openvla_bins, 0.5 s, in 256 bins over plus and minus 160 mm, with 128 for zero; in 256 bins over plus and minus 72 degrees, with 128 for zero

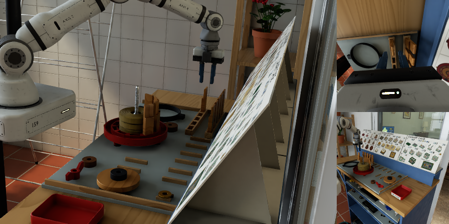R 147 -123 1729, -5 94 33, 96 14 -26, 30. Base. Camera 604, 6 -94 -33

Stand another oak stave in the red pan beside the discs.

128 135 130 128 128 128 70 128 128 128
